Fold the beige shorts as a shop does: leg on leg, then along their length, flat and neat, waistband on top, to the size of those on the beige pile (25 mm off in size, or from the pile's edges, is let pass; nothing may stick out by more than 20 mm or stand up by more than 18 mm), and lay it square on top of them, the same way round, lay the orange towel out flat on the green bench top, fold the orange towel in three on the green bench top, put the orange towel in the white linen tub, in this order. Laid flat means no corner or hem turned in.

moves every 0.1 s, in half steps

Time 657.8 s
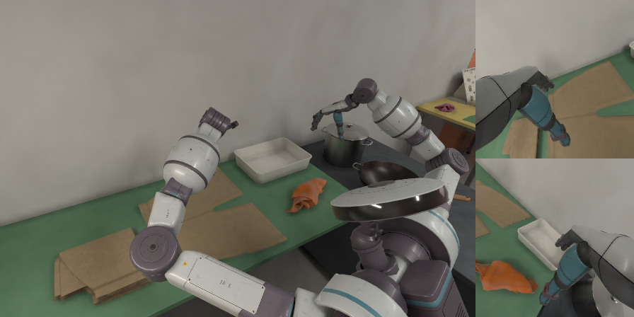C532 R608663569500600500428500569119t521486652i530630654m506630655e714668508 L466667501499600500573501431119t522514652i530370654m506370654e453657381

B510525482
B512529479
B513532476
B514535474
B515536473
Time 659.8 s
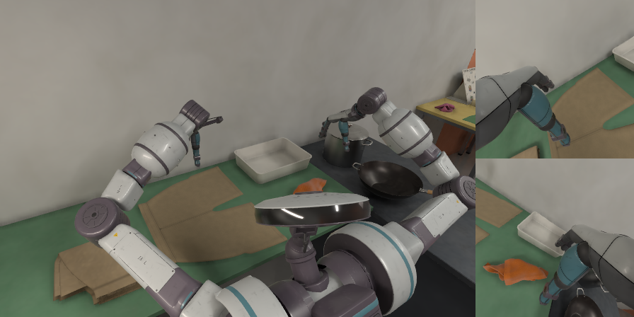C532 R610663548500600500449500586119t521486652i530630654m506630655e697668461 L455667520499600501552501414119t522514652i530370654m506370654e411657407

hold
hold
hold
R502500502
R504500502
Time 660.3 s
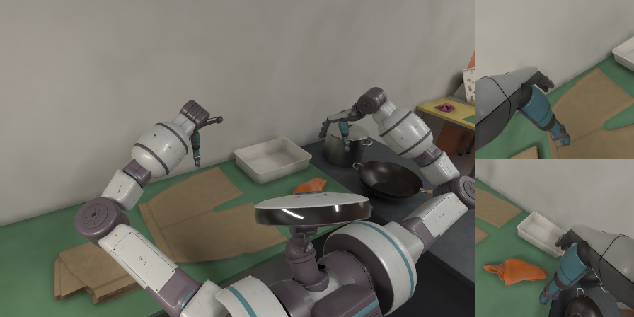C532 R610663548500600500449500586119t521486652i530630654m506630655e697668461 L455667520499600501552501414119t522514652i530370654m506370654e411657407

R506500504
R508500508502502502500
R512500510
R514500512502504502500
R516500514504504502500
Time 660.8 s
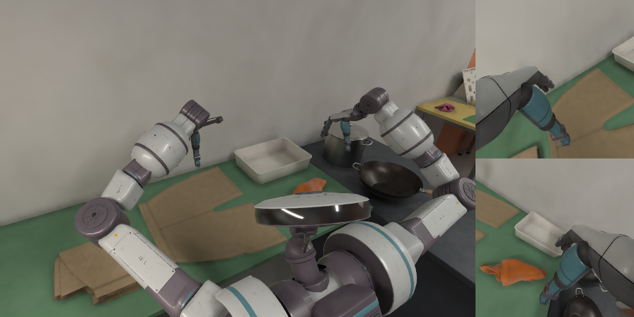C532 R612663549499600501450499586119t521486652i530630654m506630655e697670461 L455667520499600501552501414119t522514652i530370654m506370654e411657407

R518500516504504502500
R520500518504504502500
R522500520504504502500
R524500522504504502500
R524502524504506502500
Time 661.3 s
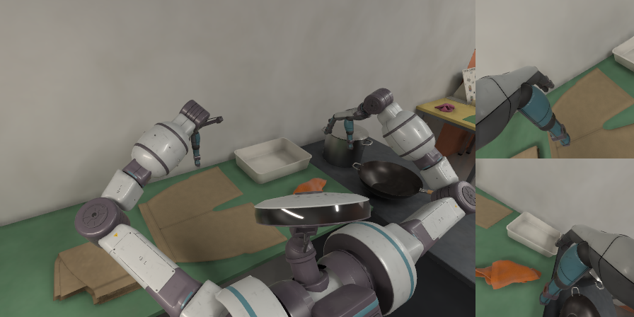C532 R618663555497600504453495588119t521486652i530630654m506630655e697674461 L455667520499600501552501414119t522514652i530370654m506370654e411657407

R524502526504506502500
R522504526504506502500
R522504528506504502500
R522504530506504502500e480552526 Le502500500
R521504532506506502500e476558530
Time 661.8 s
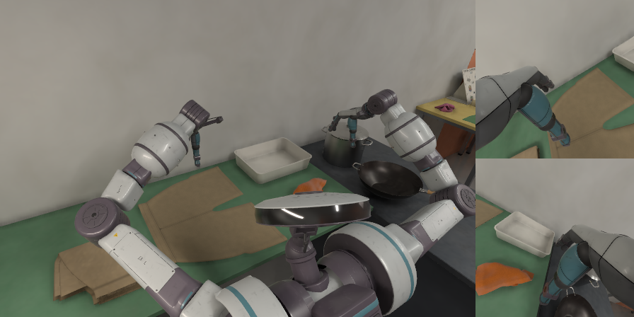C532 R624663562495600508458490590119t521486652i530630654m506630655e696678462 L455667520499600501552501414119t522514652i530370654m506370654e411657407

R517506538506506504500e471558534
R515512546506506502500e469550536
R511502546506504502500e474532530
R507504540504504502500e476526526
R505500536506504500500e476522526
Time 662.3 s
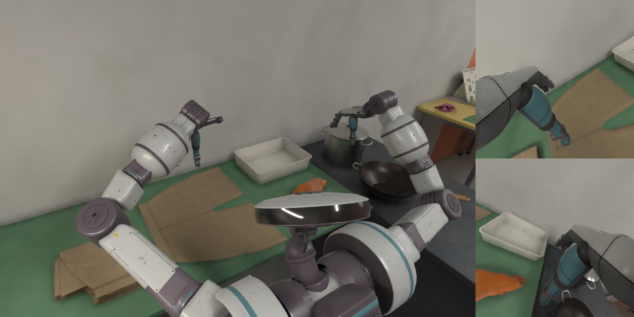C532 R628665571493599512461486591119t521486652i530630654m506630655e690688469 L455667520499600501552501414119t522514652i530370654m506370654e411658407

R503500536506504500500e474524526
R497502538506504500500e472520528
R493498540506502500500e470516530
R489496540506502498500e468512531
R483492540506502498500e465506533
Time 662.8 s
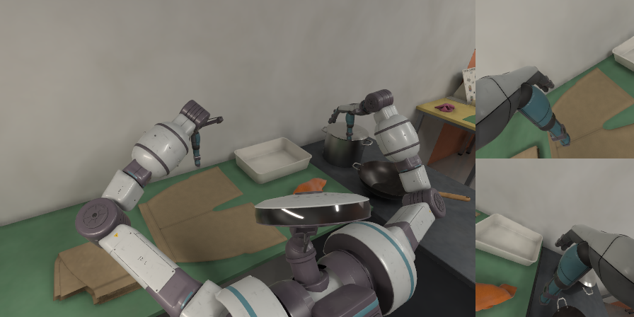C532 R628665581492598517464481591119t521486652i530630654m506630655e682693477 L455667520499600501552501414119t522514652i530370654m506370654e411658407

R475488538506502498500e463504533
R463488535506500498500
R445488533506498500500
R422490531506498502500e449506539
R396494526504496504500e441504543
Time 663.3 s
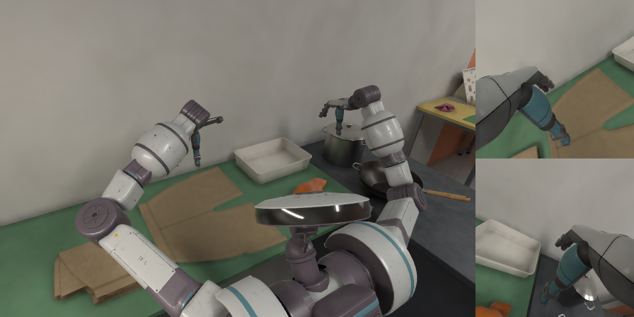C532 R615662592493597521464477591119t521486652i530630654m506630655e670694487 L455667520499600501552501414119t522514652i530370654m506370654e411658407

R370500520500494506500e435500545
R348510514496492508500e431494545
R334526507492490506500e427492545
R328536499488490504500e423490543
R330540493486490502500e423488539
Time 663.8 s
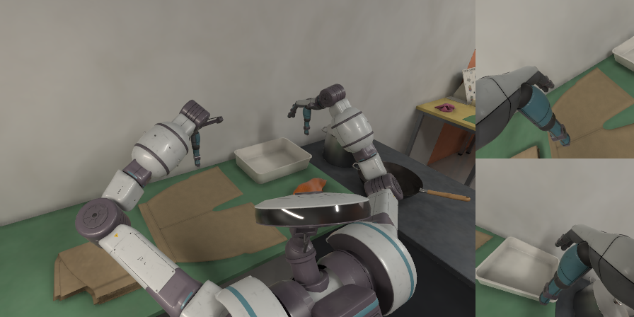C532 R576666595487598515459481589119t521486652i530630654m506630655e651692499 L455667520499600501552501414119t522514652i530370654m506370654e411658407

R336534485488490502500e427480535
R344532478490492500500e430478531
R354526474490492498500e432474527
R364522472492494498500e434470525
R374520470494494496500e438470521
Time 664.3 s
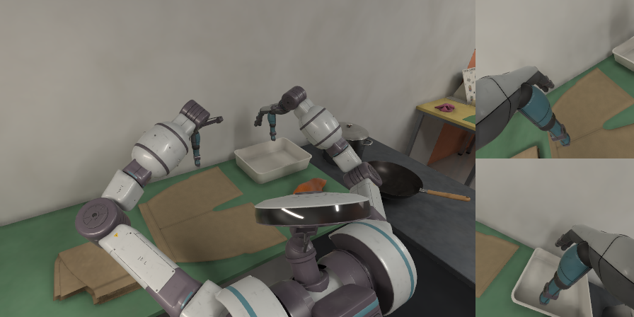C532 R536674589488599504452491587119t521486652i530630654m506630655e631685508 L455667520499600501552501414119t522514652i530370654m506370654e411658407

R386518468494496496500e442470517
R398516468496496496500e444468515
R408514469498496494500e450470511
R416512469498498494500e452468509
R426510473498498496500e456472507
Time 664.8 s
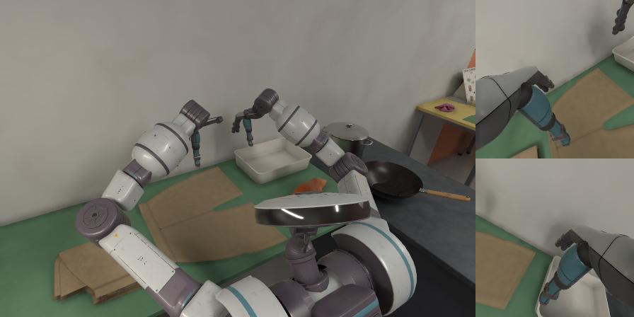C532 R509678580494600500449497586119t521486652i530630654m506630655e617677511 L455667520499600501552501414119t522514652i530370654m506370654e411658407

R436508475500498496500e462472505
R446508477500500496500e468474503
R454506479500500496500e474478502
R462504483500500496500e474480502
R470506488e480482502
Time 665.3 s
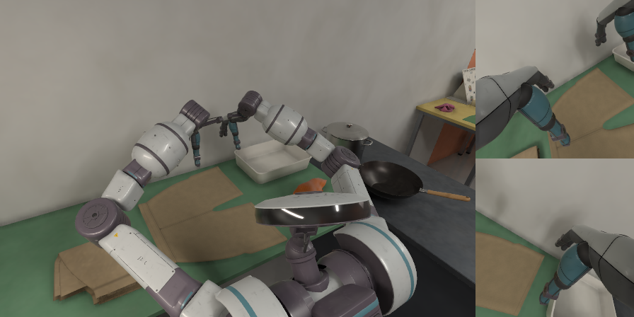C532 R496680575499600500448500586119t521486652i530630654m506630655e608670512 L455667520499600501552501414119t522514652i530370654m506370654e411657407

R476502490500500498500
R484502494
R492500496
R498502500
hold
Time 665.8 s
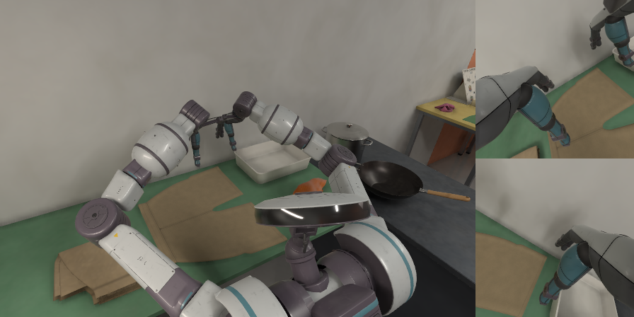C532 R492680573500600500448500586119t521486652i530630654m506630655e605669512 L455667520499600501552501414119t522514652i530370654m506370654e411658407

R500500500
hold
R500500500t500501500i500499500m500499500 L498502500t500499500i500501500m500501500
R494510510 L472518496
R486524520502500498500t500510503i500494502m500496501 L436540491t500490503i500506502m500504501e471526464
R478534526t500505501i500496501m500498500e480506502 L414556489t500495501i500504501m500502500e465532451
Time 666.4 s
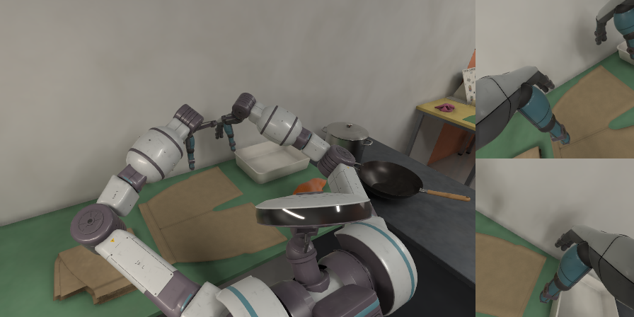C532 R491682575500600500449500586119t521489652i530628654m506629655e604670513 L449670519499600501552501414119t522511652i530372654m506371655e409660404

R476536526t500505501i500494501m500495500e480506500 L410558489t500495501i500506501m500505500e465534453
R482530526t500503500i500497500 L418552491t500497500i500503500e471534456
R486534524t500504500i500501499m500495500 L424552489t500496500i500499499m500505500e473532456
R484532524i500501498m500495500 L428550491i500499498m500505500
R484534524t500503500i500499498m500495500 L428552491t499497500i500501498m500505500
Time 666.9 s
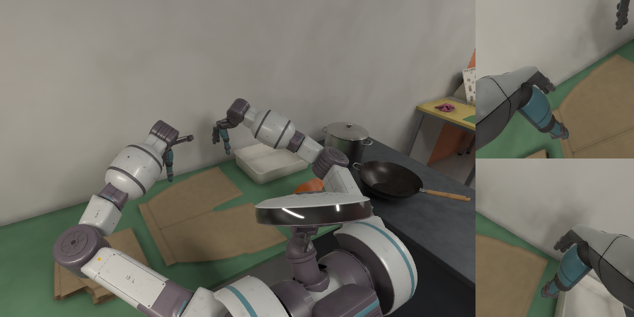C532 R485692582501600500448500586102t522497654i530618657m506621655e598672513 L426686516499600500552501414102t522503654i530382657m506379655e401669392

R484534522t500503500i500502498m500493500 L432552493t499497500i500498498m500505500
R484534522t500504500i500511498 L438550493t500496500i500489498m500505500
R486534520t500507500m500493500 L444548495t500493500m500508500
R486534520t500503500m500495500 L448548497500500500500t500492499m500505500
R488536518t500505500m500495500 L452548497t500491500m500507500e490518478
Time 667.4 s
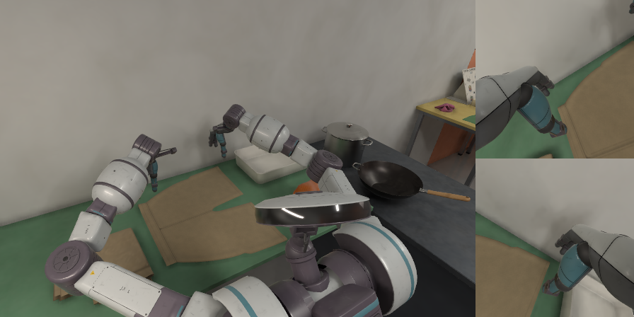C532 R482701588501600500448500586096t522504654i530628654m506612655e593676513 L410699515500600500552500414094t521494653i530372654m506387655e397677385

R488536518m500495500 L458546499t500498500m500505500e492514482
R488534516t500507500m500492500 L464544501t500497500m500508500
R490532516t500508500m500495500 L470544504t500496500
R492536514t500509500m500495500 L476546504500500500500t500492500m500505500
R492538514t500508500m500495500e490510500 L482544508t500491500m500505500
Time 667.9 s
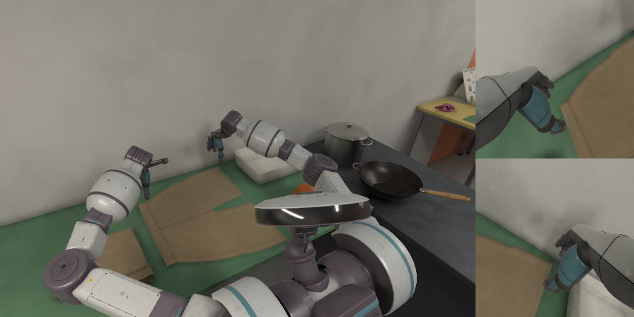C532 R479711592501600500448500586082t522514654i530628654m506604655e589680512 L402710515500600500552500414082t522486654i530372654m506396655e396681382

R492538512t500507500m500495500 L490542510m500505500
R492534512t500501499m500495499 L494542510t500499500m500505500
R494536510t499500499m500495499 L494540510500500500500t500499500m500505500
R494536510t499500500m500495500 L494540510m500505500e502512502
R496538510t500502500m500496500 L494540508m500505500
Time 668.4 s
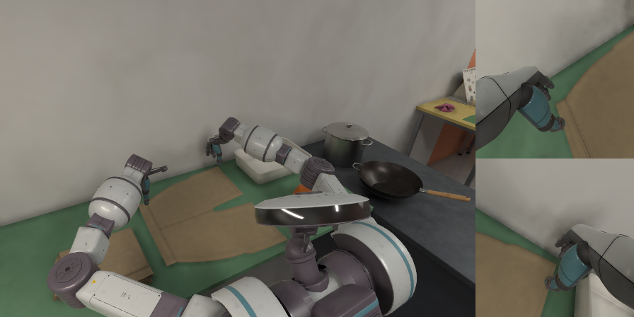C532 R477719595500600500448500586075t521517653i530628654m506597654e586683512 L400720518500600500552500414074t522482654i530372654m506403655e397686383

R496540510t500502500m500496500 L496538508t500499500m500504500
R494538508t500502500m500496500 L498538508t500499500
R494538508t500503500m500496500 L496536506t500498500m500503500
R496538506t500502500 L496536504t500494500
R496538504e496512498 L498534504t500498499i500504501
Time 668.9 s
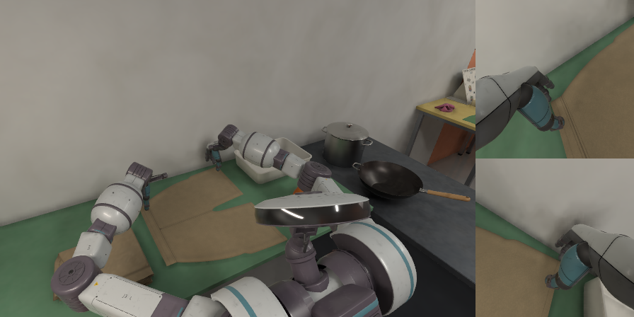C532 R476731597501600500448500586069t521520653i530628654m506591654e584688511 L399731520500600500552500414068t522479654i530372654m506409655e398691383

R498526504t500501500e498504500 L500522504t500489498i500511503m500505499
Rt500501500 L500510502t500502500i500502500m499500500
Rt500502500 Lt500500501i500502499
Lt500501501i500502498m500498500
Li500508499
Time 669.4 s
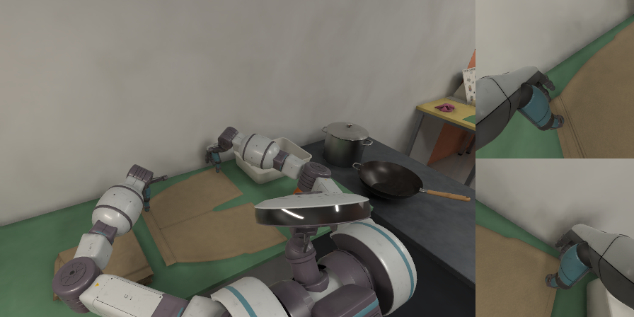C532 R476733597501600501448500586067t522522653i530628654m506591654e584689511 L399733520500600500552500414061t522476653i530380654m506409654e398692384

Rt500501500 Lt500498500i500510500
Rt500501500 Li500510500
Li500511500
Rt500501500 Li500511500
Rt500501500 Li500511500
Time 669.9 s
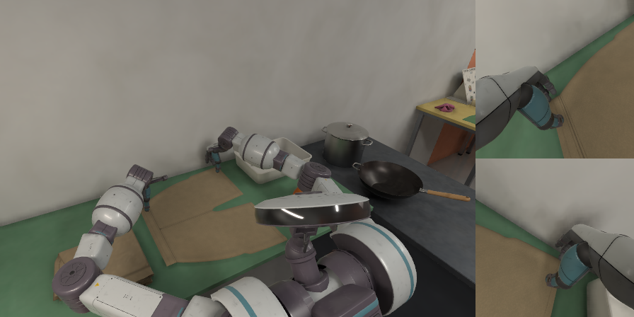C532 R476733597501600501448500586066t522523653i530628654m506591654e584689511 L399733520500600500552500414052t522475653i529395654m506409654e398692384

Li500511500
Ri500497501 Li500511500
Rt500509499i500491503m500497500 Lt500489498i500505500m500504500
Rt500497500i500499500m500500501 Lt499500500i501500500m500500501
Rt500499500i500498499 Lt500502500i500501500m500499500
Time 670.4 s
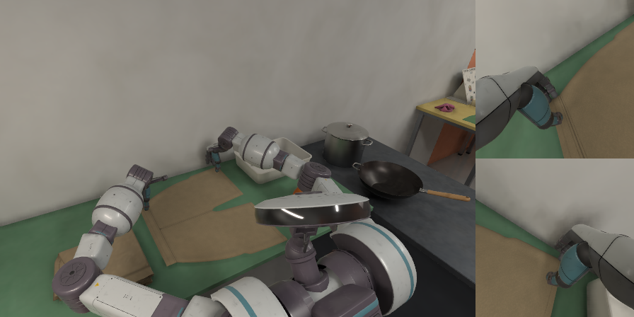C532 R476733597501600501448500586060t522526653i530623655m506590655e584689511 L399733520500600500552500414041t521471653i530407654m506411655e398692384

Rt500498500i500498498m500501500 Li500502500
Rt500501500i500493499
Ri500491500
Ri500490500
Ri500489500
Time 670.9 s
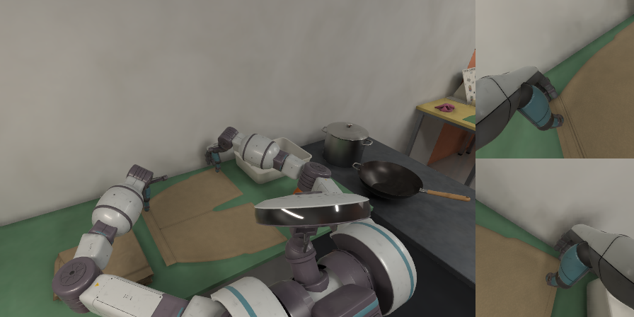C532 R476733597501600501448500586055t522525653i530612654m506590654e584689511 L399733520500600500552500414045t521475653i530409654m506409654e398692384

Ri500489500
Ri500489500
Ri500489500
Ri500489500
Rt500504499i500497500m500498499
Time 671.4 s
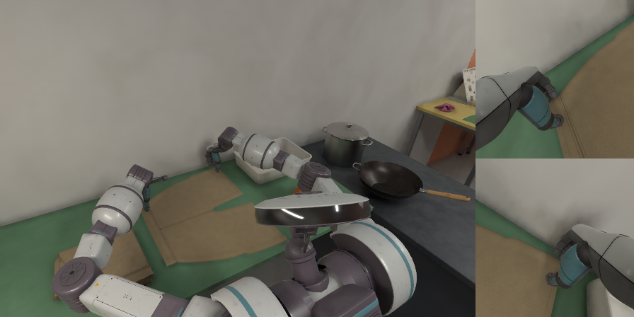C532 R476733597501600501448500586048t522525653i530596654m506590654e584689511 L399733520500600500552500414045t521475653i530409654m506409654e398692384

Rt501516497i500492499m500495499
Rt500499500i500499500m500501500
Rt500496501i500500501m500502501
Rt499491502i500499501
hold
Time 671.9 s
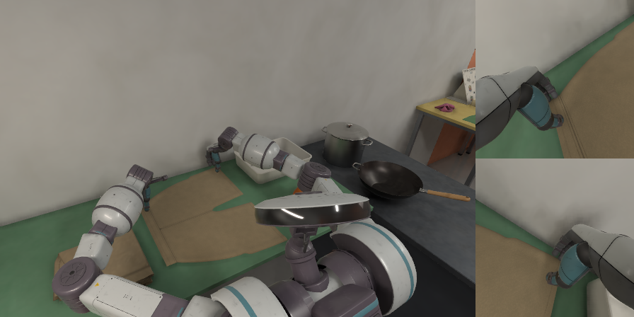C532 R476733597501600501448500586045t522527653i529593655m506590654e584689511 L399733520500600500552500414045t521475653i530409654m506409654e398692384

hold
R500504500 L498504500
R500510500 L498510500
R500514502 L498514500
R500514502 L498514502
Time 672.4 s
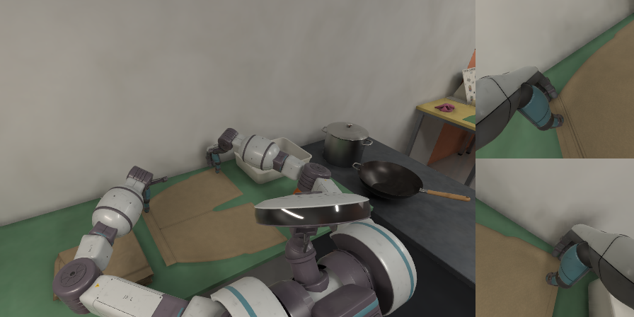C532 R476735598500600501448500586045t521525653i529591655m506590655e584690511 L399735520500600500552500414045t521475653i530409654m506409654e398693384

R500514502 L498512502
R500514502 L498512500
R500514502 L498514500
R500514500 L498514500e500500498
R500510500 L500512500e500498500
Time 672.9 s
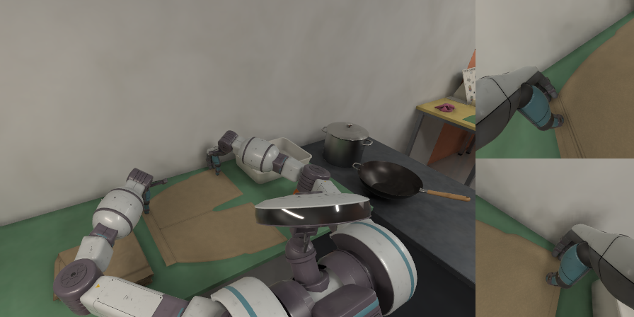C532 R476738598501600501448500586045t521525653i529591655m506590655e584691511 L398737520500600500552500414045t522475653i530410654m506410654e398694384

Lt500499500
R500502502
Lm500499501
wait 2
R498502502
Li501500501
Lm499499501
R500502502 Lt499499500
Li500499500
hold
